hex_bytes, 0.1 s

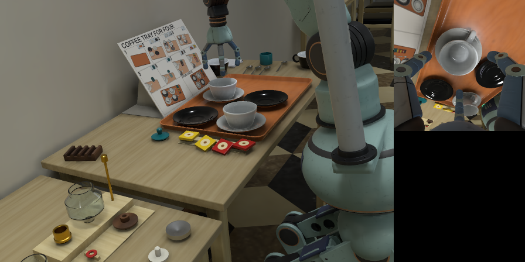R 46 414 1452, 0 100 1, 86 0 -51, 116, tips 0 -66 147, 57 33 146, -57 33 147. Base. Camera 1305, -4 41 91, 99 11 0

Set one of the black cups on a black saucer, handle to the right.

8008008008008008002F08008008008008008008008008008007E5800
